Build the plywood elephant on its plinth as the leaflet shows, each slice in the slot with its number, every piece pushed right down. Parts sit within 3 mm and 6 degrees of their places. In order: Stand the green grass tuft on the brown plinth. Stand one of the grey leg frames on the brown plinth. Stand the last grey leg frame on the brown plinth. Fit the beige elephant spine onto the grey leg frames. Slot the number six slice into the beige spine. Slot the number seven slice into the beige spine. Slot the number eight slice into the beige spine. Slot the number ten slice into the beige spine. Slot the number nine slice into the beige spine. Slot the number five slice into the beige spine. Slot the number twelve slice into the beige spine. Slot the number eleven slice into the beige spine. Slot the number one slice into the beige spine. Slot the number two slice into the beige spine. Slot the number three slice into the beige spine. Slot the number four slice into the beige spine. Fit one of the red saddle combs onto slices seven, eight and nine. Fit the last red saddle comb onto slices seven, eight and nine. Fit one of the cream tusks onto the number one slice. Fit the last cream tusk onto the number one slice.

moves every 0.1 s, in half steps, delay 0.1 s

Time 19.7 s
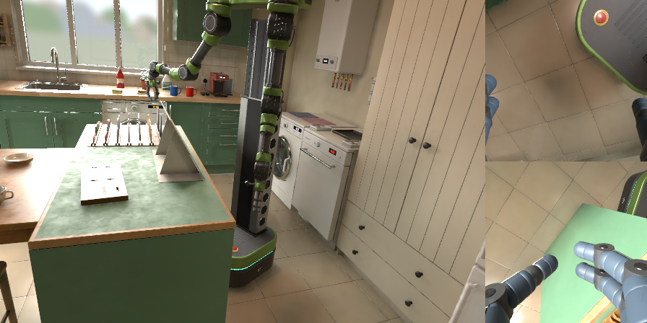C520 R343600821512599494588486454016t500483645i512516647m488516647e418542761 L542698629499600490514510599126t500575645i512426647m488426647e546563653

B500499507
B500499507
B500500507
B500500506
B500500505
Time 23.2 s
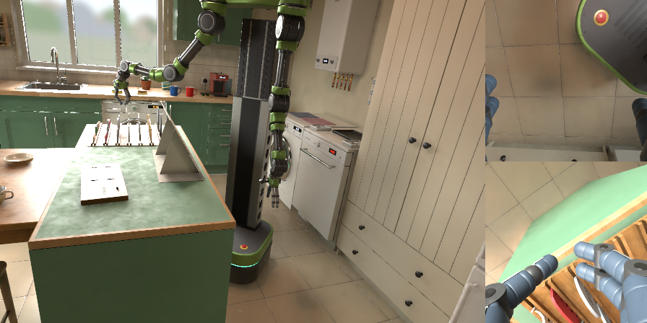C520 R311600761514599498598486486016t500483645i512516647m488516647e402542729 L563698646502600491480510598126t500575645i512426647m488426647e558563670

B499499511
B499499509
B499500507
B499500505
B500500503
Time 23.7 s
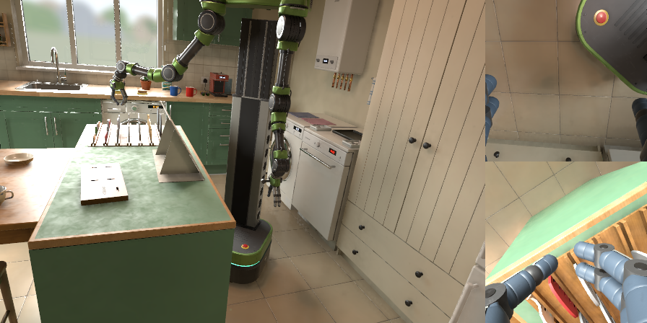C520 R309600754514599499598486490016t500483645i512516647m488516647e401542726 L565698649502600491477510597126t500575645i512426647m488426647e559563672

B499499510
B498498525
B497497540
B497497543
B497497534
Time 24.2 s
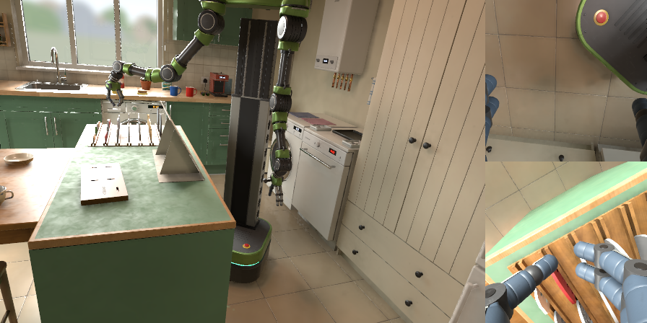C520 R305600739514599500599486498016t500483645i512516647m488516647e399542716 L569698654503600491469510595126t500575645i512426647m488426647e562563678

B498498518
B498499515
B497499526
B496498545
B495497559
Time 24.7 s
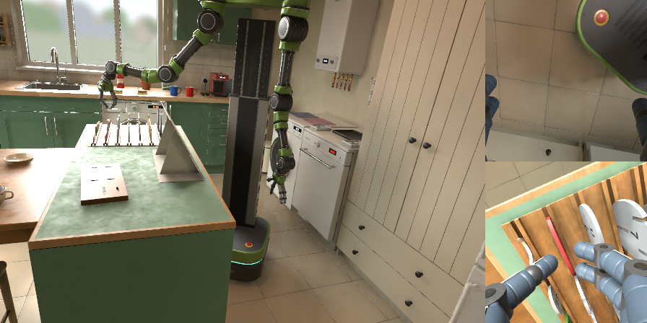C520 R303600721514599501599486507016t500483645i512516647m488516647e398542706 L573698661504600491460510591126t500575645i512426647m488426647e564563684

B494497566
B493497566
B494497560
B495498549
B497499533
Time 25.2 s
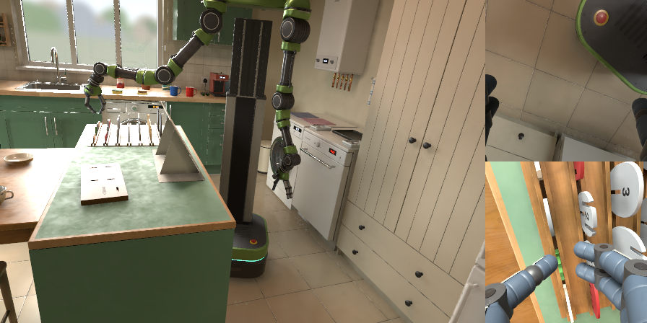C520 R304600677513599504595486528016t500483645i512516647m488516647e400542684 L581698678506600492441510580126t500575645i512426647m488426647e567563698

hold
hold
hold
hold
hold
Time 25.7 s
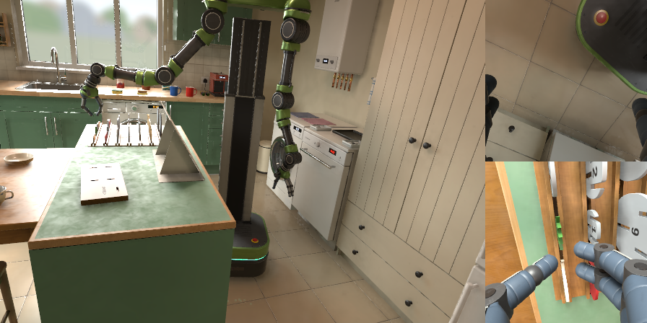C520 R306600669513599505594486532016t500483645i512516647m488516647e401542682 L582698681506600492438510578126t500575645i512426647m488426647e567563700

R503518503
R502538506
R504552507
R501548507
R502532506
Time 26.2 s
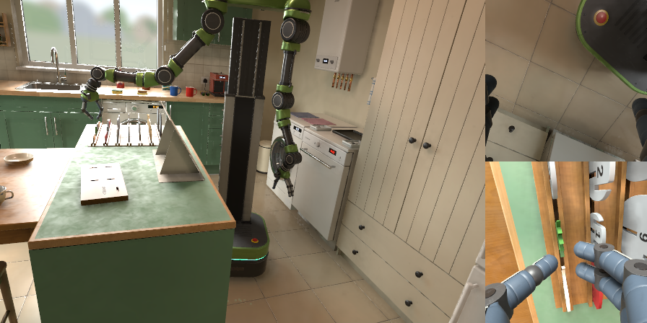C520 R306608670513599505594486532016t500483645i512516647m488516647e400542682 L582698681506600492438510578126t500575645i512426647m488426647e567563700

hold
hold
hold
hold
R503516497
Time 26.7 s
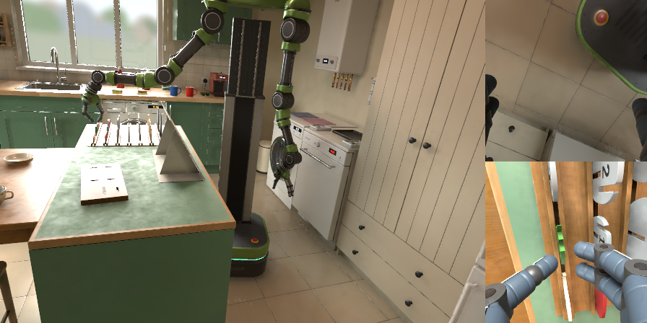C520 R306610671513599505594486532016t500483645i512516647m488516647e400542682 L582698681506600492438510578126t500575645i512426647m488426647e567563700

R505536493
R505558493
R503566497498500501500
R504562502
R503550503
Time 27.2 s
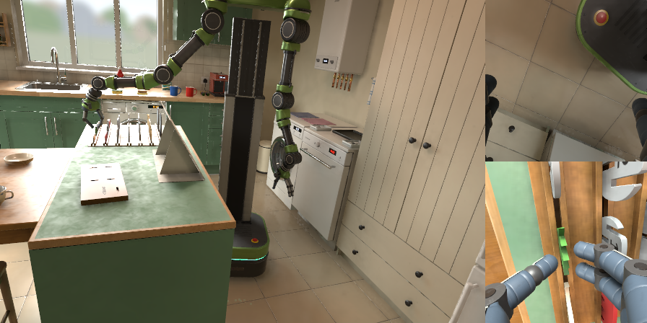C520 R306621670513599504594486532016t500483645i512516647m488516647e398540682 L582698681506600492438510578126t500575645i512426647m488426647e567563700

R503530503
hold
hold
R503498500
hold
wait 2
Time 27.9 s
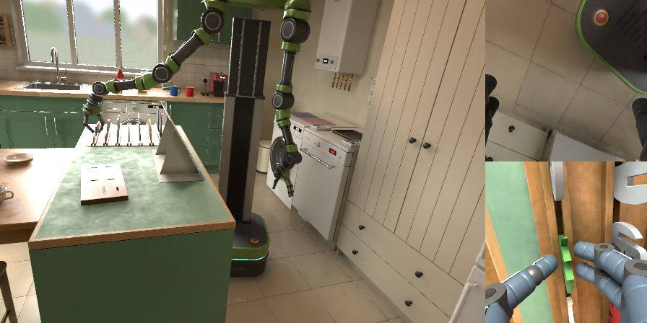C520 R306625670513599504594487532016t500483645i512516647m488516647e397539682 L582698681506600492438510578126t500575645i512426647m488426647e567563700

Rt500504500i500495500m500495500
Rt500505500
Ri500494500m500494500
Rt500505500i500494500m500494500
Rt500505500i500494500m500494500
Rt500505500i500494500m500494500
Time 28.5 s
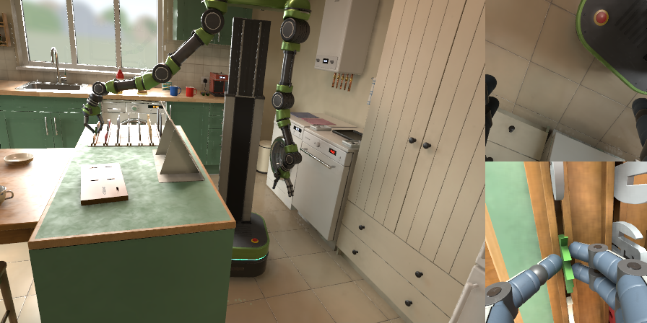C520 R306625670513599504594487532004t500489646i512510647m488510647e397539682 L582698681506600492438510578126t500575645i512426647m488426647e567563700

Rt500505498i500496498m500496498
Rt500514493i500489494m500489494
Rt500522487i500482490m500482490
Rt500523486i500481490m500481490
Rt500523486i500480490m500480490
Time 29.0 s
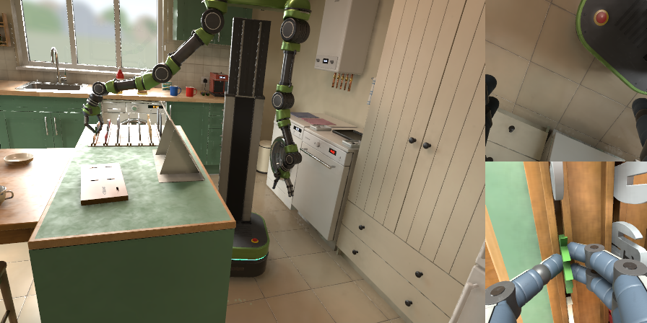C520 R306625670513599504594487532000t500491645i512508647m488508647e397539682 L582698681506600492438510578126t500575645i512426647m488426647e567563700

R501492502t500522487
R501488502
R501480502
R501472502
R503454500
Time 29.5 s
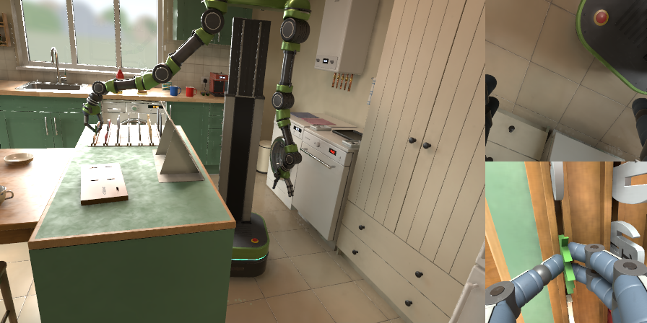C520 R306623670513599504594487532000t500492644i512508647m488508647e398540682 L582698681506600492438510578126t500575645i512426647m488426647e567563700

R503436500
R503418500
R501410502
R501418502
R501434502
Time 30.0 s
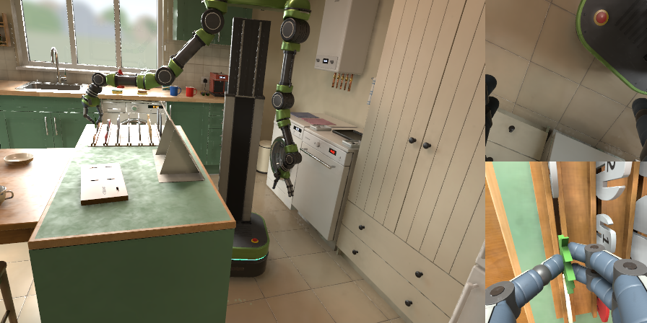C520 R306608669512599504594487532000t500492644i512508647m488508647e402543682 L582698681506600492438510578126t500575645i512426647m488426647e567563700

R503462503
hold
hold
hold
R503498500
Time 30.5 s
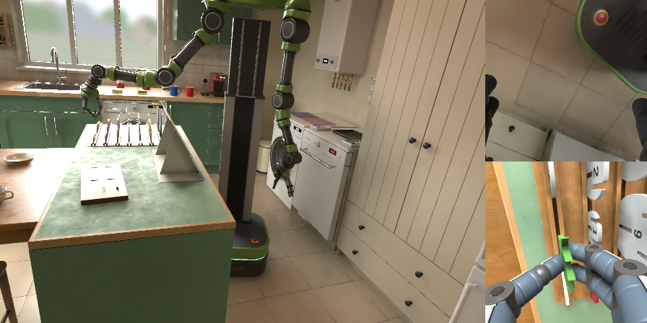C520 R306602670513599504594487532000t500492644i512508647m488508647e402543682 L582698681506600492438510578126t500575645i512426647m488426647e567563700

hold
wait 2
B503501500
B508502500
B514504500
B520506500
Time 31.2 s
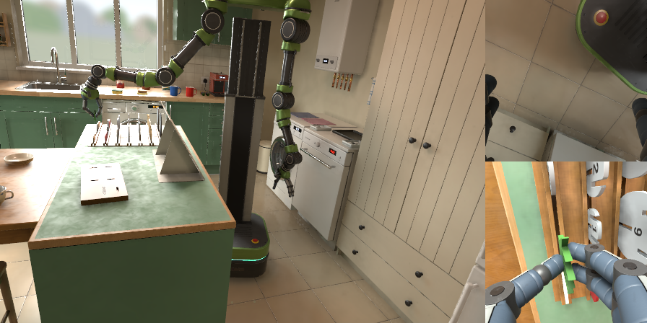C520 R307602668513599504594487532000t500492644i512508647m488508647e403543680 L583698679506600492438510578126t500575645i512426647m488426647e568563697

B527508500
B533509501
B538510501
B542512500
B547513500
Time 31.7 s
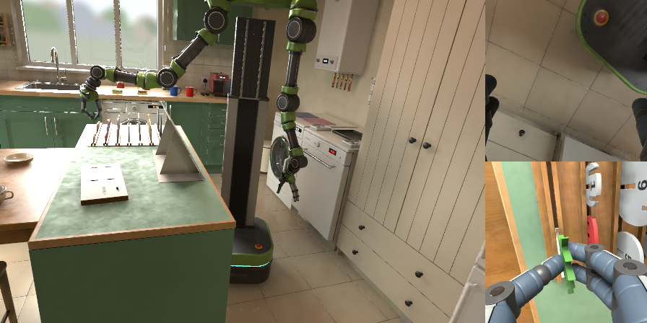C520 R313602650513599504594487532000t500492644i512508647m488508647e409543663 L589698662506600492438510578126t500575645i512426647m488426647e574563680

Rt500521488i500479489m500479489 B552514500
B556515500
B560517500
B563518500
B566518500
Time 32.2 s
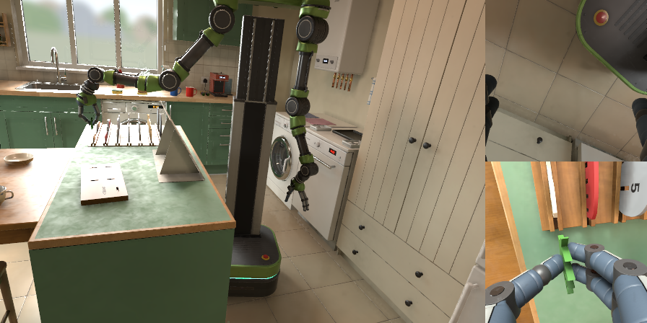C520 R323602622513599504594487532000t500491644i512508647m488508647e419543634 L599698633506600492438510578126t500575645i512426647m488426647e584563652

B568519500
B569519501
B570520501
B571520500
B572520500
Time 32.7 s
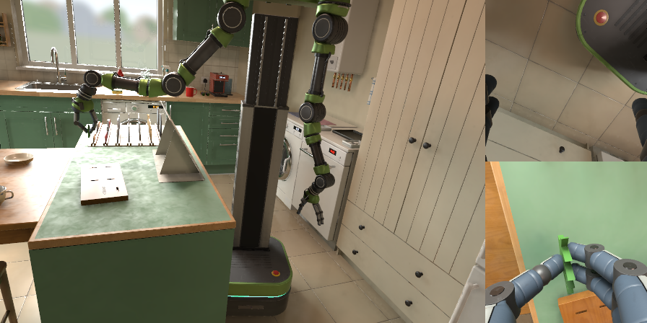C520 R336602586513599504594487532000t500491644i512508647m488508647e431543599 L612698599506600492438510578126t500575645i512426647m488426647e597563617

B571519500
B570519500
B568519500
B567519501
B564518501
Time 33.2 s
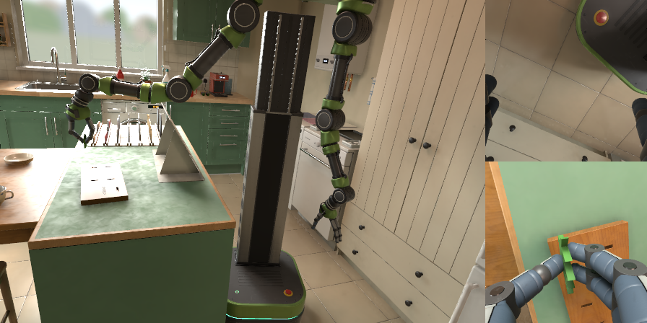C520 R348602551513599504594487532000t500491644i512508647m488508647e444543565 L624698564506600493438510578126t500575645i512426647m488426647e609563583

B561517500
B557516500
B553515500
B549513500
B544512500
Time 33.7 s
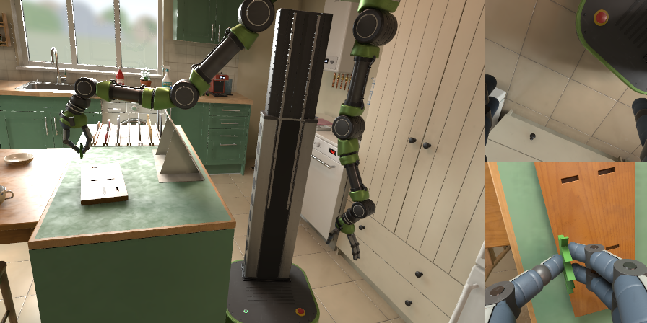C520 R359602523513599504594487532000t500491644i512508647m488508647e454543536 L635698536506600493438509578126t500575645i512426647m488426647e619563555

B540511500
B534510500
B528508500
B522506500
B517504500
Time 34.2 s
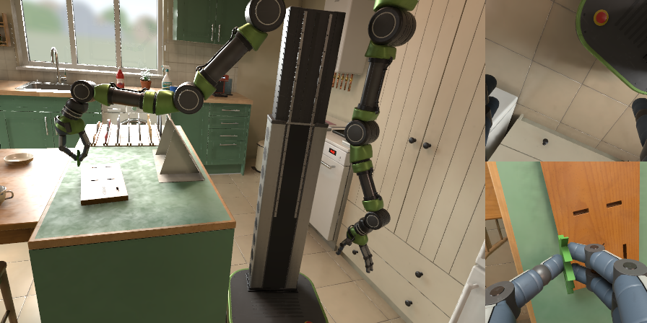C520 R365602507513599504594487532000t500491644i512508647m488508647e460543520 L641698519506600493438509578126t500575645i512426647m488426647e625563538

B511503500
hold
hold
hold
hold
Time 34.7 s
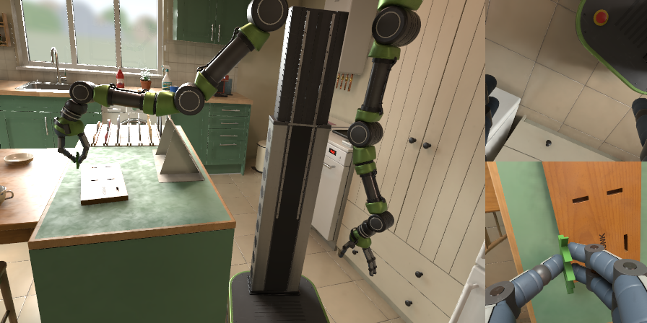C520 R365602504513599504594487532000t500491644i512508647m488508647e461543517 L641698517506600492438510578126t500575645i512426647m488426647e626563536

hold
hold
R523504499500498500500
R545512501500496500500
R576524504500492500500t500521489
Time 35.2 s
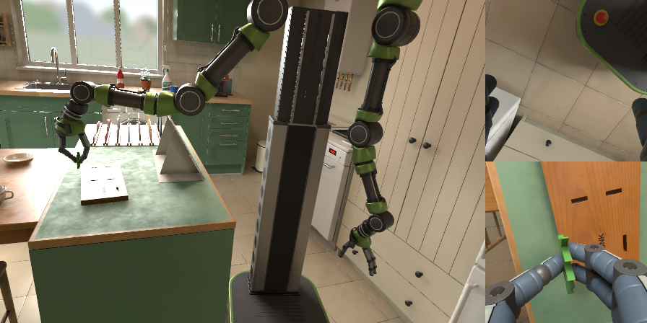C520 R368603504513599504593487533000t500491644i512508647m488508647e463545518 L641698517506600493438510578126t500575645i512426647m488426647e626563536

R596530503500490500500
R612536503500490500500
R619540502502490499500
R611544501502490499500
R595546501500490497500
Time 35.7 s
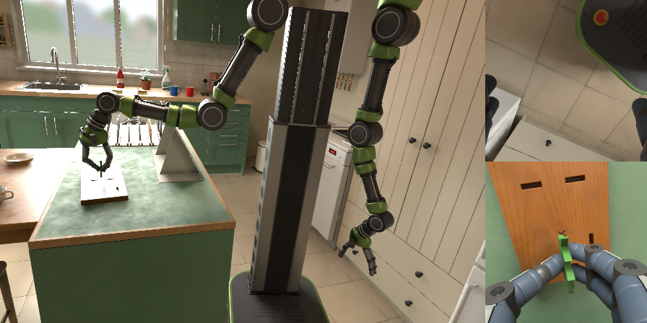C520 R392612504512599506590487540000t500491644i512508647m488508647e485557519 L641698517506600493438510578126t500575645i512426647m488426647e626563536

R567546502
R539542503
R518530503500498500500
hold
R503504500
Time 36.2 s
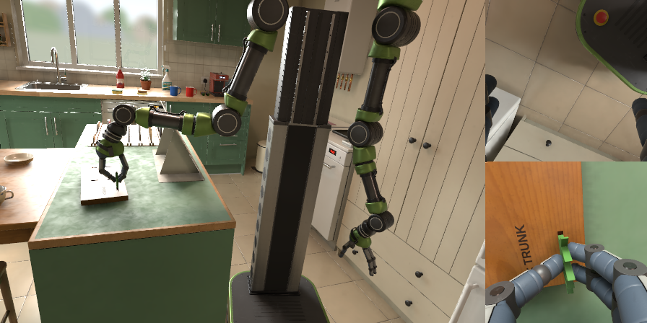C520 R399619505513599506589486543000t500491644i512508647m488508647e493559520 L641698517506600492438510578126t500575645i512426647m488426647e626563536

hold
hold
R501502502502500499500
R500508503503500497500
R500514503
R500518503
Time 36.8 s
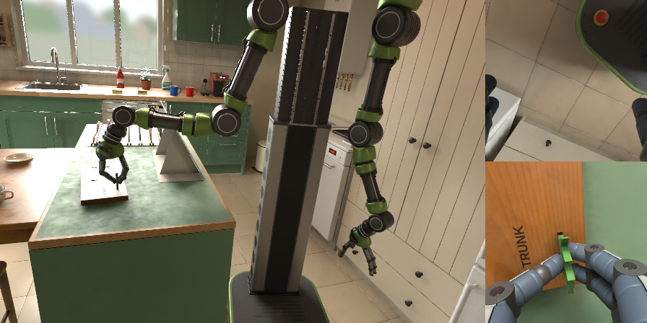C520 R399620505514599507589485543000t500491644i512508647m488508647e492559520 L641698517506600492438510578126t500575645i512426647m488426647e626563536

R501522502
R501522502
R503518503
R501516504
hold
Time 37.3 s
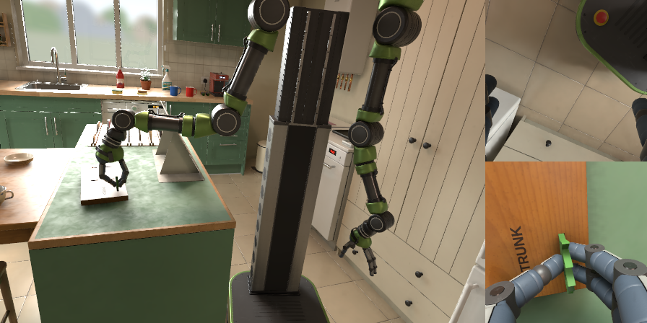C520 R399623504513599508589485543000t500492644i512508646m488508647e492559520 L642698517506600493438509578126t500575645i512426647m488426647e626563536

hold
hold
Rt500520490m500478488
R499508508499500498500
R499504508495500497500
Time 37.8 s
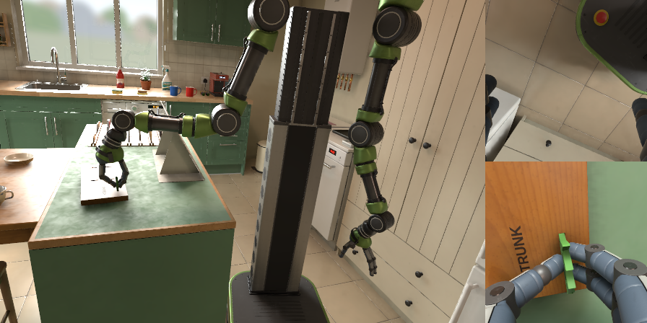C520 R399623504513599507589485543000t500492644i512508646m488508647e492559520 L642698517506600493438509578126t500575645i512426647m488426647e626563536

R498500510491500495500
R499498508488500495500
R498496507488500495500
R500494506486500496500
R500492506486500496500
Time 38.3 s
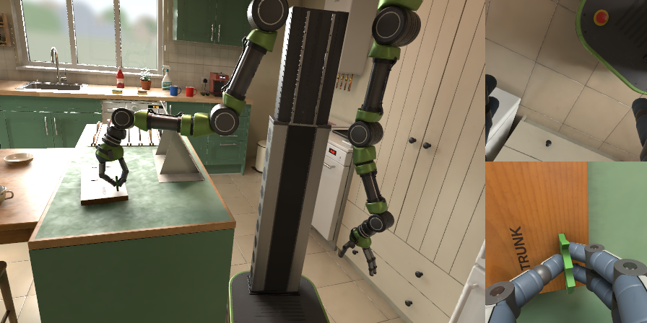C520 R398622505517599500589485544000t500491644i512508646m488508646e490559521 L641698517506600493438510578126t500575645i512426647m488426647e626563536

R501490504485500494500
R501490504488500495500
R501490502488500495500
R501492502
R501494502
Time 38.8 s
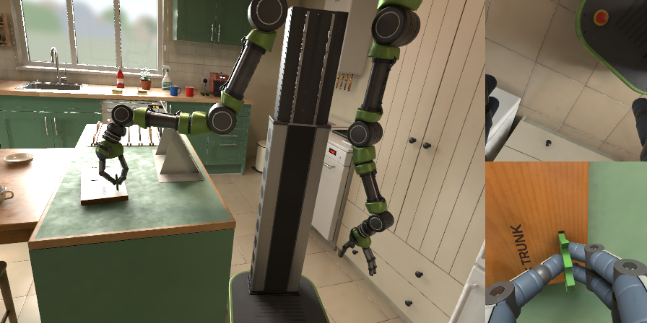C520 R398621505520598491588486545000t500491644i512508646m488508646e489558522 L641698517506600492438510578126t500575645i512426647m488426647e626563536

hold
hold
R504500502501500502500
R504502502503502503500
R504508502
R504514502
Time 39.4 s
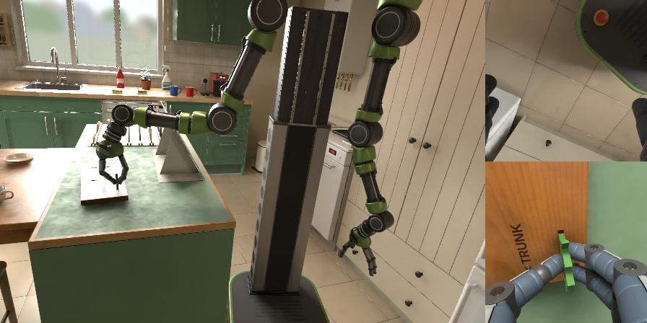C520 R399621505519598491588487545000t500491644i512508646m488508646e490558522 L641698517506600492438510578126t500575645i512426647m488426647e626563536

R501518502501500502500
R501520502
R503516500
hold
hold
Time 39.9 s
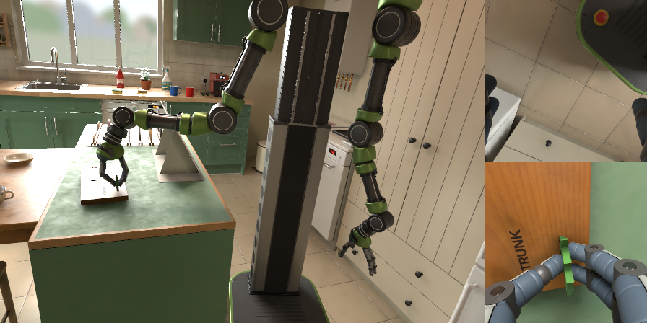C520 R398623506518598492589487545000t500492644i512508646m488508646e489558522 L642698517506600492438510578126t500575645i512426647m488426647e626563536

hold
R505506496504500502500
R505502496508500504500
R505496496512500505500
R505494496512500505500
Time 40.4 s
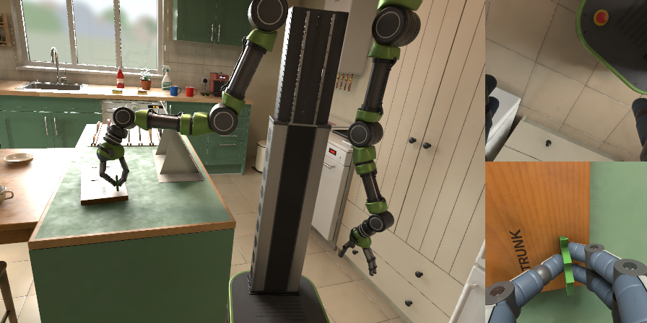C520 R398622505517598495589487544000t500491644i512508647m488508646e491559522 L641698517506600492438510578126t500575645i512426647m488426647e626563536

R503490497511500507500
R503486500511500507500
R503484500511500507500t500520490i500478488
R504486502511500507500
R503490500
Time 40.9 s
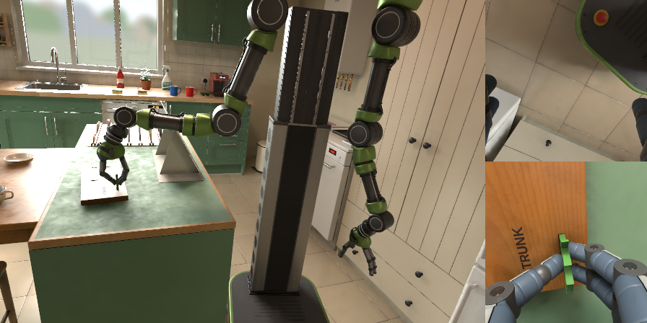C520 R399620505512599503589488543000t500491644i512508646m488508646e493560521 L641698517506600493438510578126t500575645i512426647m488426647e626563536

R501494502
hold
hold
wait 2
R501500502497500500500
R498500501494500500500
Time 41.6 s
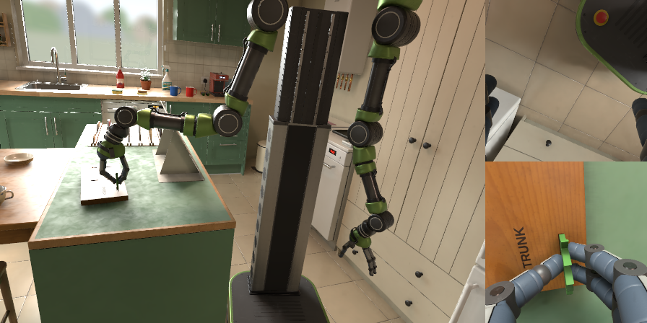C520 R399620505511599504589488543000t500491644i512508646m488508646e494560521 L641698517506600492438510578126t500575645i512426647m488426647e626563536

R498502501493498498500
R498502501493498498500
R500508503
R501514502496500498500
R503520500
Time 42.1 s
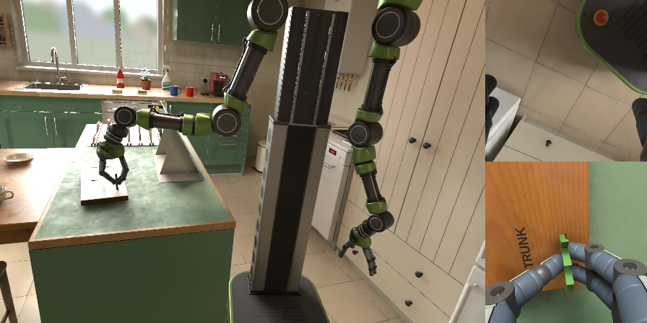C520 R398621505513599500589489544000t500491644i512508646m488508646e493559521 L641698517506600492438510578126t500575645i512426647m488426647e626563536

R503522500
R504522502
hold
Rt500522487i500481491m500481491
hold
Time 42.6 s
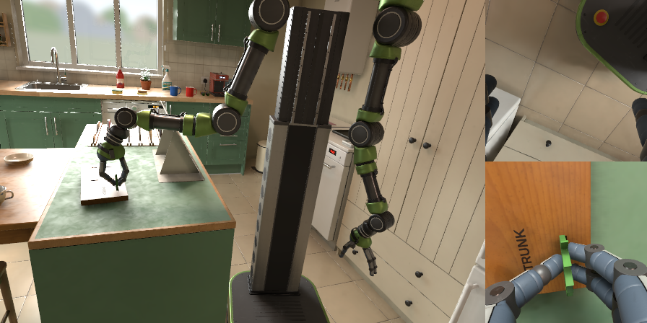C520 R398622505512599499589490544000t500491644i512508646m488508646e492559521 L642698517506600492438510578126t500575645i512426647m488426647e626563536

hold
hold
R506508500
R506500500499500498500
R506492500
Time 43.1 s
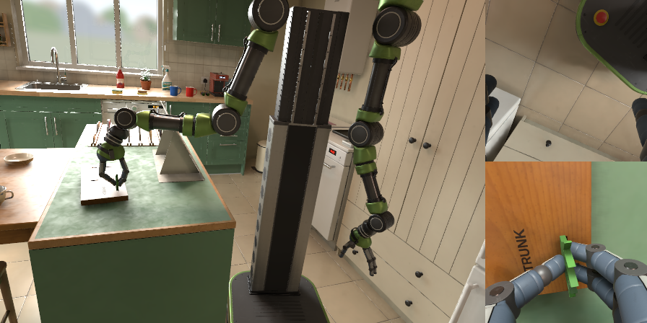C520 R398622505512599500589489544000t500493643i512509647m488509647e492559521 L642698517506600492438510578126t500575645i512426647m488426647e626563536

R504486499497500500500
hold
Rt500520489i500479489m500478489
hold
hold
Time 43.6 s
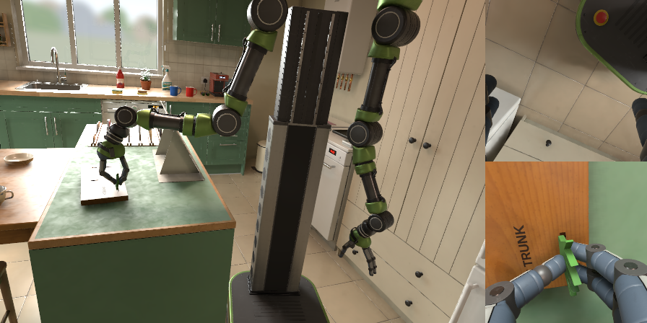C520 R399621505513599498589489544000t500493643i512509647m488509647e493560522 L641698517506600493438510578126t500575645i512426647m488426647e626563536

R501498502
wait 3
R501498502
hold
hold
R498498501502500496500
R498496501505500493500
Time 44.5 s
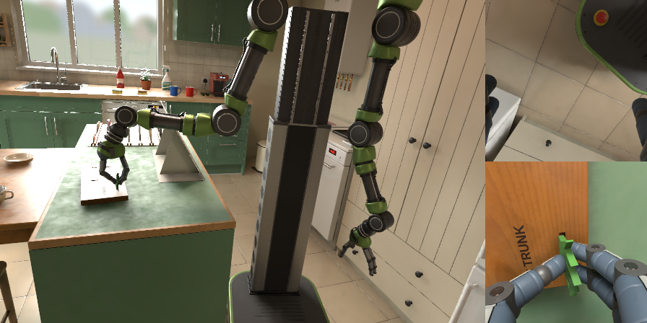C520 R398621505513599498589489544000t500493643i512509647m488509647e493559522 L641698517506600492438510578126t500575645i512426647m488426647e626563536

R497496500508500488500
R499496498510500487500
R497496500508500488500
R500496500505500491500
hold
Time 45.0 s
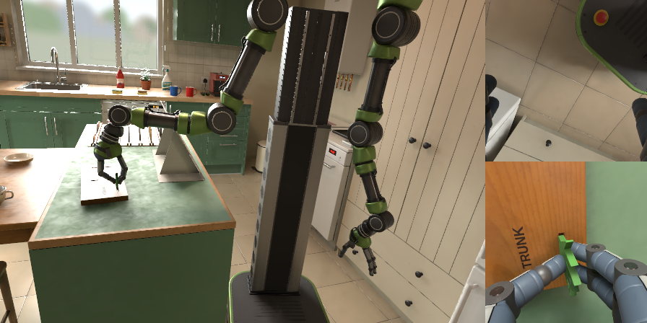C520 R398620505521598504588480544000t500493643i512509647m488509647e487558520 L641698517506600493438510578126t500575645i512426647m488426647e626563536

hold
hold
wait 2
R504502502499498498500
R504508502497498497500
R504514502
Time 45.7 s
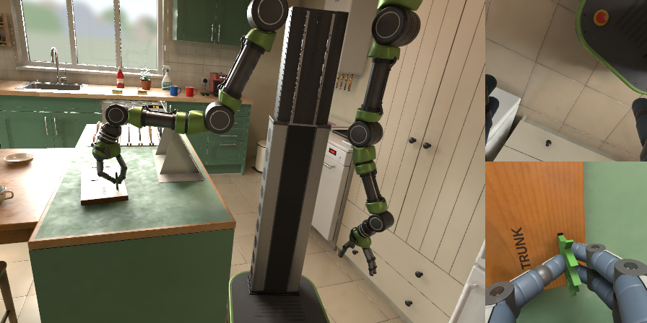C520 R398621505523597504587478544000t500493643i512509647m488509647e486557520 L641698517506600493438510578126t500575645i512426647m488426647e626563536

R504518502
R504520502
R503522500
R503518503t500519490i500478489
hold
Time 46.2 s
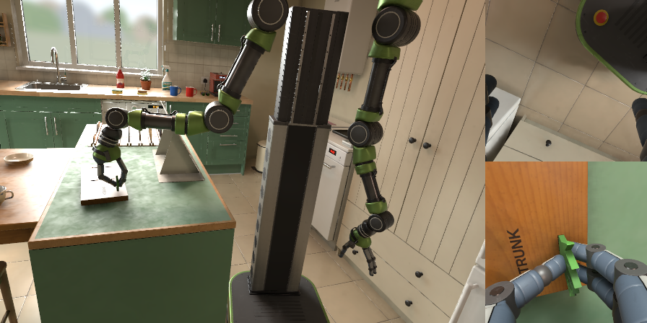C520 R399624505524597504587477544000t500493643i512509647m488509647e486557520 L642698517506600493438510578126t500575645i512426647m488426647e626563536

hold
hold
hold
Rt500514493i500483492m500483492
R501496502t500505498i500494498m500494498
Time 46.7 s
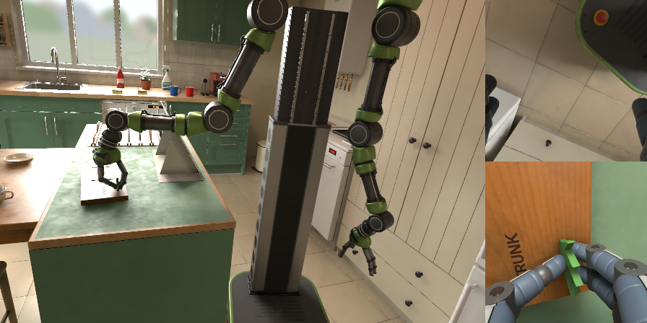C520 R398625505524597503587477544000t500493643i512509647m488509647e486557520 L641698517506600493438510578126t500575645i512426647m488426647e626563536

Rt500499500i500501500m500501500
Rt500498500i500502500m500502500
Rt500497500i500503500m500503500
R503494503t500496500i500504500m500504500
R503486500t500493501i500505499m500505499
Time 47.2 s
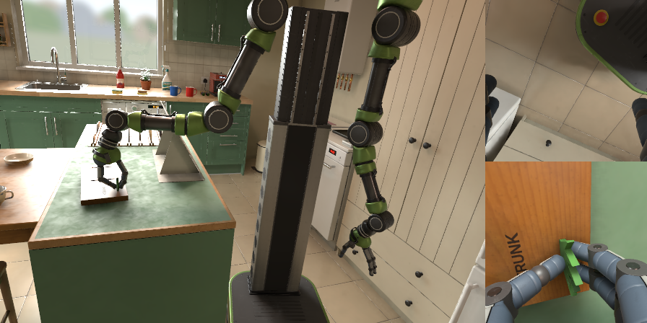C520 R398625505524597503587477544005t500490643i512512648m488512647e486557520 L641698517506600492438510578126t500575645i512426647m488426647e626563536

R503474500t500494502
R503452500i500502499
R500432503m500501500
R490414503503496500500
R475406505504490502500
